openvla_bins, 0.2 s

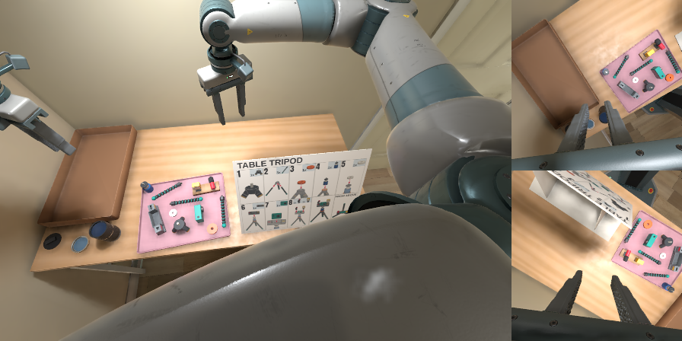R -74 -170 630, 0 49 87, -86 45 -25, 57. L -522 -62 547, 0 49 87, 96 25 -14, 32. Base. Camera 1611, 0 -49 -87

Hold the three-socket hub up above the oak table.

108 160 137 129 121 117 113 130 153 146 128 164 193 63 128 128 128
